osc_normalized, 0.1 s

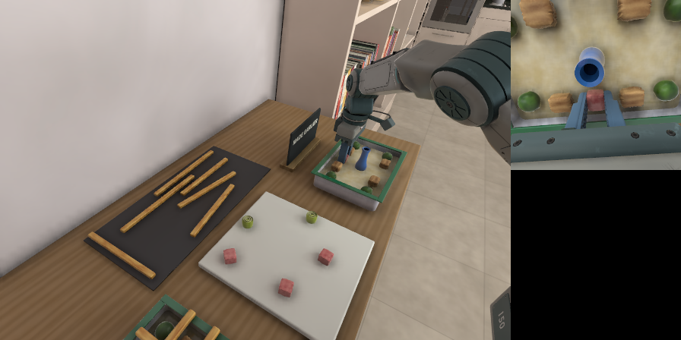R 562 -366 45, 0 0 -100, 10 100 0, 22. Base. Camera 458 387 537, 37 -70 -62, -87 -49 4

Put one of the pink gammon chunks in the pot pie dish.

[0.000, 0.000, 0.000, 0.000, 0.000, 0.000, 0.32, 0.000, 0.000, 0.000]
